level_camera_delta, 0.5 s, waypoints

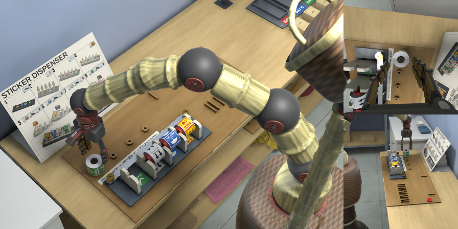R -269 1384 915, -1 100 0, -82 -1 57, 70. Base. Camera 1492, 0 79 62, 100 1 0

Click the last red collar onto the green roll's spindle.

R615484649500500500484 B500500500
